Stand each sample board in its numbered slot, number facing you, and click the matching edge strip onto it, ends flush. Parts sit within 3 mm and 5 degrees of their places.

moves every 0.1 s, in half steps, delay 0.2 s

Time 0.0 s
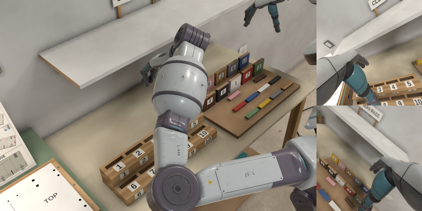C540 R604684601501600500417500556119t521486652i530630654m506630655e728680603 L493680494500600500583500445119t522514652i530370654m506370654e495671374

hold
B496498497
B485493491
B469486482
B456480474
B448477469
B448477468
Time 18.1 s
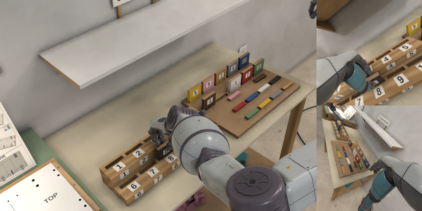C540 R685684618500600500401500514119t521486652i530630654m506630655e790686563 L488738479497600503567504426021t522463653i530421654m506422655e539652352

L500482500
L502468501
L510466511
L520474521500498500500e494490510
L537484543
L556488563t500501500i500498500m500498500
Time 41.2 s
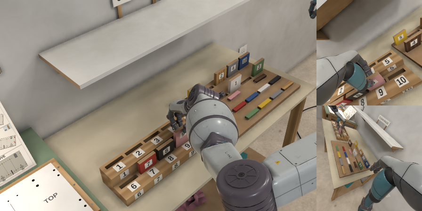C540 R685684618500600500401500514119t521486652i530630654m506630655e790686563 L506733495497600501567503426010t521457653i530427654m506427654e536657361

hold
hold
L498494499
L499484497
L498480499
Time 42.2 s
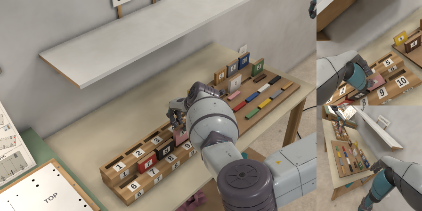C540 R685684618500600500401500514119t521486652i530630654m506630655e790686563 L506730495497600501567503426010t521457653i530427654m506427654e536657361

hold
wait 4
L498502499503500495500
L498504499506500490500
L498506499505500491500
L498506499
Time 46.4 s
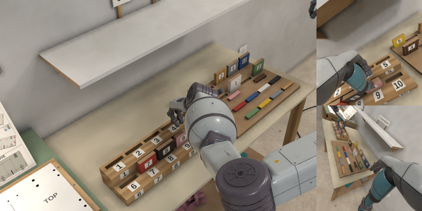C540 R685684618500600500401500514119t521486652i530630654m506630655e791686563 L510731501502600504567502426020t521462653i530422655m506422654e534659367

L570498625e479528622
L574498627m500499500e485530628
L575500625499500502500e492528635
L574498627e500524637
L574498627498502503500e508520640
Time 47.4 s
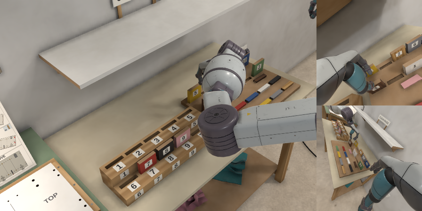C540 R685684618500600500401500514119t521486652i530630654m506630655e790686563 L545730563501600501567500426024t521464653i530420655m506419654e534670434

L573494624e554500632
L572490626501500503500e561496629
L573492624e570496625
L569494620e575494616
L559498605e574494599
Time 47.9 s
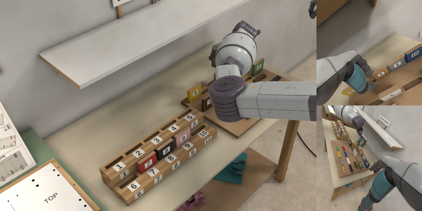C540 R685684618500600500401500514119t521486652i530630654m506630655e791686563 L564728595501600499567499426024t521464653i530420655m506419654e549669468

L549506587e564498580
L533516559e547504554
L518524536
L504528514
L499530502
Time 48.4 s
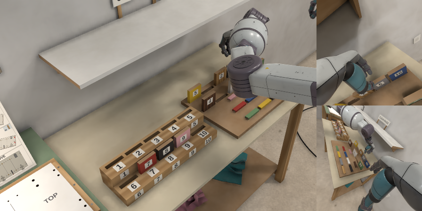C540 R685684618500600500401500514119t521486652i530630654m506630655e790686563 L577729617500600499567499426024t521464653i530420655m506419654e564669486

L498520499
hold
hold
hold
hold
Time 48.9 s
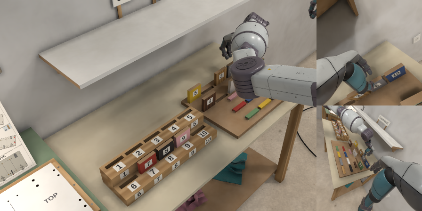C540 R685684618500600500401500514119t521486652i530630654m506630655e790686563 L577734618500600500567500426024t521464653i530420655m506419654e565671486

L501510498
L501518498
L501528498
L500528500t500498500i500502500m500501500
L500526500t500495500i500506500m500504500
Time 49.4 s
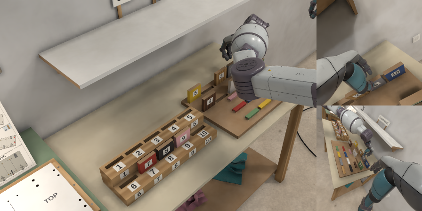C540 R685684618500600500401500514119t521486652i530630654m506630655e790686563 L577736618500600500567500426024t521464653i530420655m506419654e565672486

L499520502
L500512500t500496500i500506500m500504500
L500508500t500496500i500506500m500504500
Lt500501500i500501499m500504500
Lm500504500
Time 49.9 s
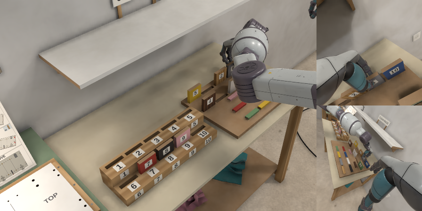C540 R685684618500600500401500514119t521486652i530630654m506630655e790686563 L577741618500600500567500426014t521459653i530427655m506425654e567675486

Lm500505500
Lt500498499m500499500
Lt501491498i499504499m500500499
Lt501485496i499508498m500502498
L500496500t501483495i499510497m500505498
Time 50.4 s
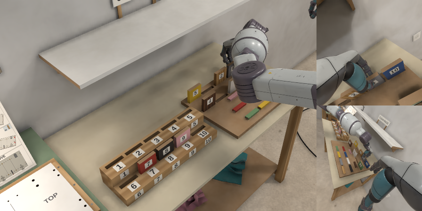C540 R685684618500600500401500514119t521486652i530630654m506630655e790686563 L577742618500600500567500426013t521460653i530427654m506427654e567675486

L500490500i500510497m500506498e495488501
L500480500
L501472498
L500470500
L500474500
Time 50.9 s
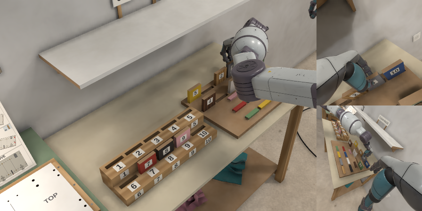C540 R685684618500600500401500514119t521486652i530630654m506630655e790686563 L577738618500600500567500426010t521458653i530428654m505427654e565673486

L500484500
hold
hold
hold
L504482498
L508462491
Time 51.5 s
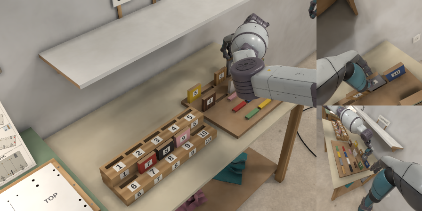C540 R685684618500600500401500514119t521486652i530630654m506630655e790686563 L577735618500600500567500426010t521458653i530428654m505427654e565672486

L514442476e478474487
L518440457e466472475
L517440436
L509450415
L489454393
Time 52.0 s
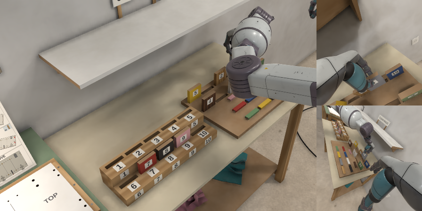C540 R685684618500600500401500514119t521486652i530630654m506630655e790686563 L581722610500600501567501426010t521458653i530428654m505427654e558667481

L467458378e428486402
L449468370e426484386
L437474370e431484378
L427480371e438488373
L421480374e446486368
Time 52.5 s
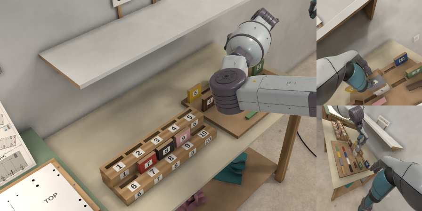C540 R685684618500600500401500514119t521486652i530630654m506630655e790686563 L572713580499600501567501426010t521458653i530428654m505427654e540665455

L415484380498500499500e454486366
L411486383e462484364
L408488385e470482362
L405486386500500500500e480480361
L403486389e488478363
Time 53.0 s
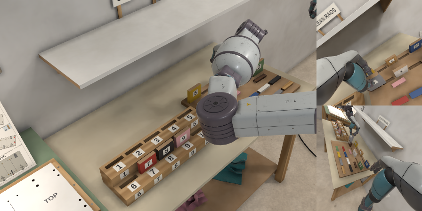C540 R685684618500600500401500514119t521486652i530630654m506630655e790686563 L554709553499600501567501426010t521458653i530428654m505427654e531662428

L403490389e496476365
L402492391t502486496i499510496m501506497e503476369
L398490393500500500500e510474373
L399490396e516476379
L399488396e521472387
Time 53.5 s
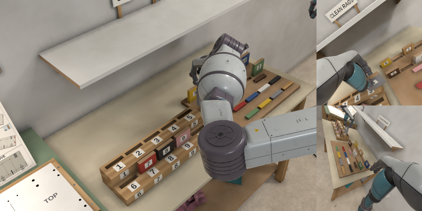C540 R685684618500600500401500514119t521486652i530630654m506630655e790686563 L526706522499600502567502425010t521458653i529428654m506428654e529655386

L397490395e525474394
L396492397502498501500e529476401
L397492399e530478411
L395492398e530482422
L395492398e529482431
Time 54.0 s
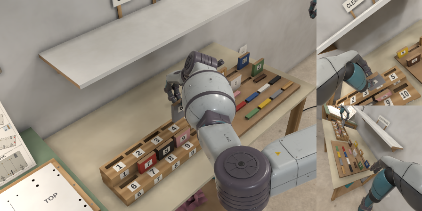C540 R685684618500600500401500514119t521486652i530630654m506630655e790686563 L500704496498600502567503426010t521458653i529428654m506428654e535649360

L396496397e529478436
L396500397502500501500
L398502398
L401512400
L406520403
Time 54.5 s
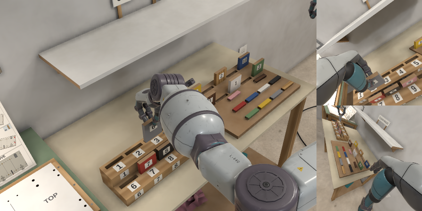C540 R685684618500600500401500514119t521486652i530630654m506630655e790686563 L476703472498600503567503426010t521458653i529428654m506428654e540645347

L423532417
L442544433
L461560452
L474572466e500506500
L488580481
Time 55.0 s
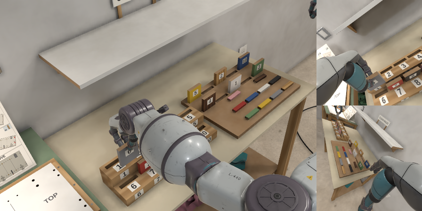C540 R685684618500600500401500514119t521486652i530630654m506630655e790686563 L456712450498600503567504426010t521458653i529428654m506428654e545646341

L493576491
L499562497
L501542498
L500520500
L500506500
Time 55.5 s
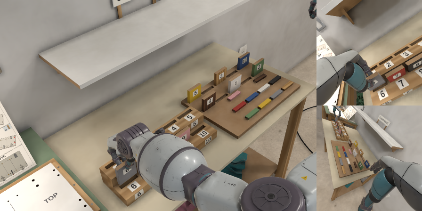C540 R685684618500600500401500514119t521486652i530630654m506630655e790686563 L454729447498600503567503426010t521458653i529428654m506428654e544649342

hold
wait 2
L501502503498502499500
L500504504497504498500
L500504504
L499504502
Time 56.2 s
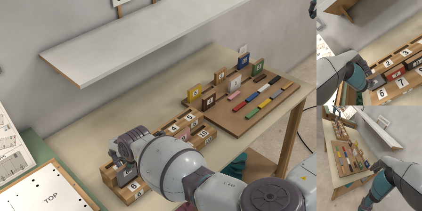C540 R685684618500600500401500514119t521486652i530630654m506630655e790686563 L454730447499600502566503425010t521458653i529428654m506428654e543650343

L501506498
L501508498
L501510498
L500510500
L500510500
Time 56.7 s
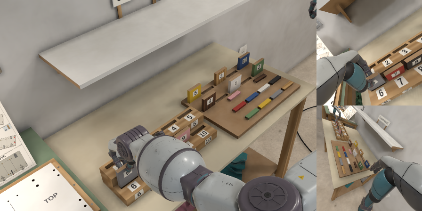C540 R685684618500600500401500514119t521486652i530630654m506630655e790686563 L454732448499600502566502425010t521458653i529428654m506428654e543650344

L500508500
L500506500t501486496m500505498
hold
hold
hold
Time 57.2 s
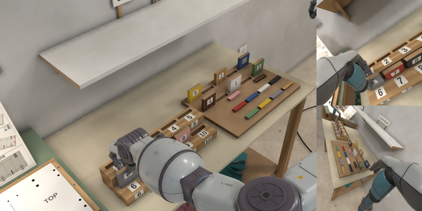C540 R685684618500600500401500514119t521486652i530630654m506630655e790686563 L454734448499600502566502425010t521458653i529428654m506428654e543651344

L500508500
L500516500
L500520500
L500514500
L500510500
L500508500t500489497i500508497m500504498
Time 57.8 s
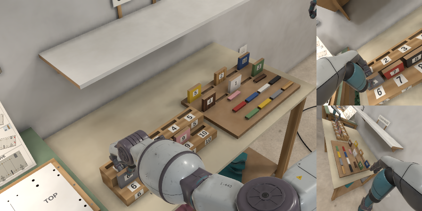C540 R685684618500600500401500514119t521486652i530630654m506630655e790686563 L454737448499600502566502425010t521458653i529428654m506428654e543652345

Lt500496499i500503499m500501499
Lt500501500i500499500m500499500
hold
L502498501t500501500i500499500m500499500
Li500499500m500499500
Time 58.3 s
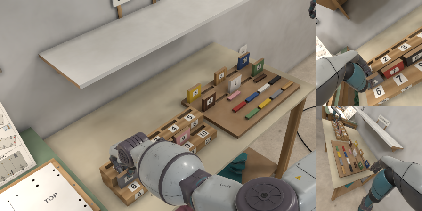C540 R685684618500600500401500514119t521486652i530630654m506630655e790686563 L454738448499600502566502425013t521460653i529427654m506427654e543653345

Lt500502500i500497500m500497500
Li500498500m500498500
Lm500498500
Li500499500m500498500
Lt501500500i500498500
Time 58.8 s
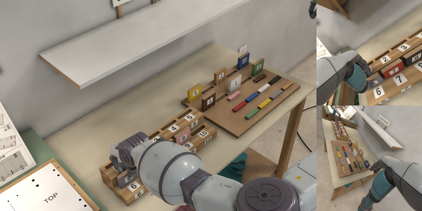C540 R685684618500600500401500514119t521486652i530630654m506630655e790686563 L454738448499600502566502425019t521462653i529424654m506423654e543652345

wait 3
L500484500
L501468503
L506462510
L517472522
L535480544
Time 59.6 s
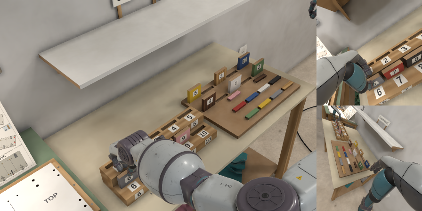C540 R685684618500600500401500514119t521486652i530630654m506630655e790686563 L454734448499600502566502425020t521462653i529422654m506422654e543651344

L550486565
L568490589e484500528
L580492605498500499500t500502500i500498500m500497500
L585492615
L587494616
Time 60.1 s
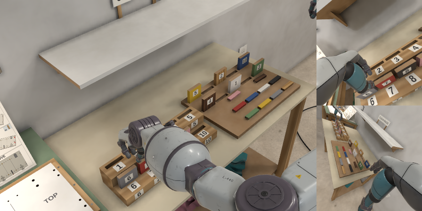C540 R685684618500600500401500514119t521486652i530630654m506630655e790686563 L464730460499600502566502425020t521462653i529422654m506422654e542651346

L589496617
L590498616e475518566
L590498616
L587496616
L589500617
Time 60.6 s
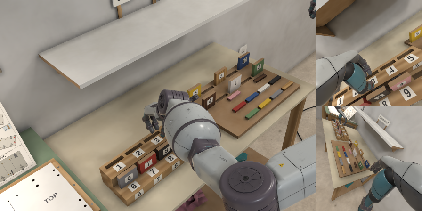C540 R685684618500600500401500514119t521486652i530630654m506630655e790686563 L488729493499600501566501425024t521464653i529420654m506419654e535657364

L587498616e480526597
L587498616e482522605
L587496616e486522610
L590498616498498499500e492526616
L590496616e499524620
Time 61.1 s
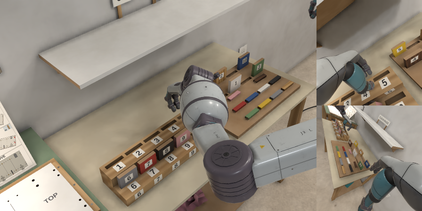C540 R685684618500600500401500514119t521486652i530630654m506630655e790686563 L510728522499600501566501425024t521464653i529420654m506419654e530664389

L589496617e504520623
L587496616e510518624
L587498616e516518626
L587496616e524514628
L589498617e530512629
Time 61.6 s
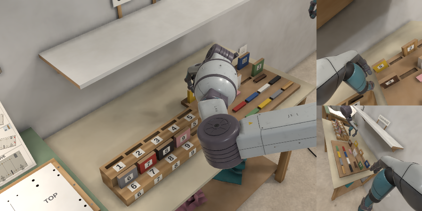C540 R685684618500600500401500514119t521486652i530630654m506630655e791686563 L533728552500600500567500425024t521464653i529420654m506419654e531669421

L590498616e538510629
L588498615499500502500e546508627
L587494616e553502627
L587494616e561500624
L589498617e568500621
